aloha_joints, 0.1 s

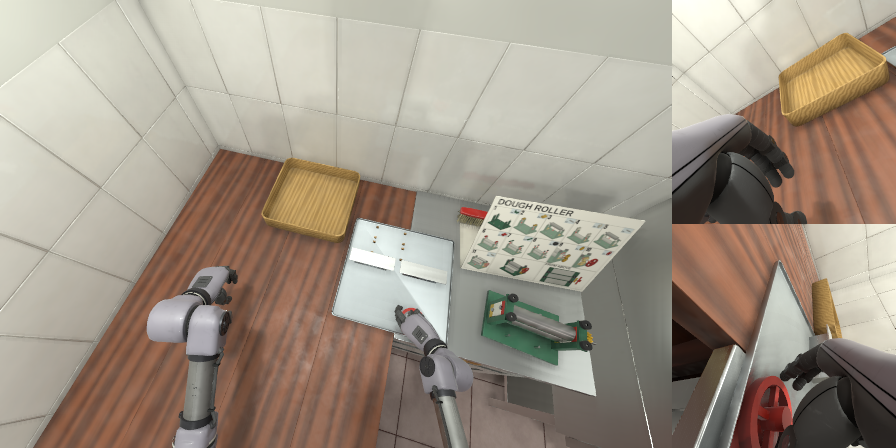R joints -26 3 98 38 -27 -89, 331 -255 23, 47 -28 -84, 58 81 6, 92, tips 15 -6 125, 25 101 126, 5 100 125, -11 40 66, -27 38 60. L joints -15 6 125 4 -74 4, 390 291 218, 0 0 -100, -100 0 0, 33, tips 15 -23 124, 23 -71 126, 5 -71 126, -11 -40 66, -27 -37 59. Torso joints 746. Base. Head 0 63. Camera 223 0 939, 45 0 -89, 0 -100 0
[-0.254, 0.109, 2.190, 0.070, -1.290, 0.068, 0.35, 0.015, -0.023, 0.124, 0.023, -0.071, 0.126, 0.005, -0.071, 0.126, -0.011, -0.040, 0.066, -0.027, -0.037, 0.059, -0.460, 0.054, 1.714, 0.656, -0.469, -1.554, 0.95, 0.015, -0.006, 0.125, 0.025, 0.101, 0.126, 0.005, 0.100, 0.125, -0.011, 0.040, 0.066, -0.027, 0.038, 0.060, 0.746, 0.000, 0.000, 0.000, -0.001, 1.099]

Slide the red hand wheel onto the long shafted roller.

[-0.254, 0.110, 2.190, 0.071, -1.290, 0.069, 0.35, 0.015, -0.023, 0.124, 0.023, -0.071, 0.126, 0.005, -0.071, 0.125, -0.012, -0.041, 0.065, -0.027, -0.038, 0.059, -0.457, 0.054, 1.706, 0.661, -0.467, -1.559, 0.95, 0.015, -0.006, 0.125, 0.025, 0.100, 0.126, 0.005, 0.100, 0.125, -0.011, 0.040, 0.066, -0.027, 0.038, 0.059, 0.746, 0.000, 0.000, 0.000, 0.000, 1.099]
